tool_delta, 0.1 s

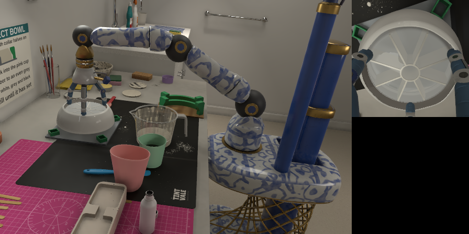R -291 450 1026, 0 100 0, -78 0 -63, 132, tips 0 -74 148, 64 37 151, -65 38 149. Base. Camera 549, 4 41 91, 99 -10 0

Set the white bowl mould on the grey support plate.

R499500513500500500510t500483494i536513475m459515472 B500500500
